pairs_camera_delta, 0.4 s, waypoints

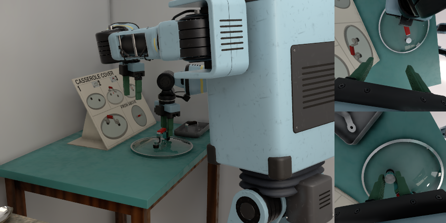R -1 82 1644, 0 97 25, 59 20 -78, 27. L -129 -64 1541, 1 97 25, 54 21 -82, 80. Base. Camera 528, 0 -97 -24

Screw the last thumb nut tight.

R: position x=+0 y=+1 z=+1 rotation rx=-0.2 ry=-49.6 rz=-12.9 grip=+11 | L: position x=+0 y=+0 z=+0 rotation rx=+0.0 ry=+0.0 rz=+0.1 | base forward=+0 left=+0 turn_left=+0.0
